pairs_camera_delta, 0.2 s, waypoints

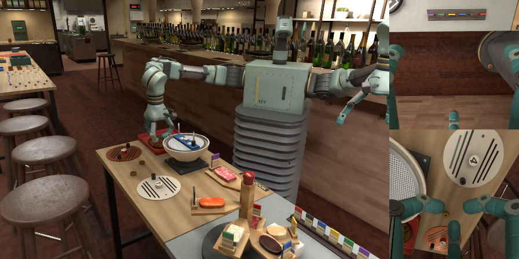R -145 38 1116, 1 93 38, -93 14 -34, 28, tips 0 -23 133, 19 11 132, -19 11 132. L 482 -11 755, 0 93 37, -89 -17 42, 142, tips 0 82 147, 71 -41 147, -71 -41 147. Base. Camera 1411, 0 -93 -37

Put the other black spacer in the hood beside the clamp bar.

R: position x=-23 y=+61 z=+12 rotation rx=-0.5 ry=+3.1 rz=+1.7 grip=-1 thumb thumb_x=+0 thumb_y=+0 thumb_z=-1 index index_x=+0 index_y=+0 index_z=+0 middle middle_x=+0 middle_y=+0 middle_z=+0 | L: position x=+0 y=+0 z=+0 | base forward=+0 left=+0 turn_left=+0.0
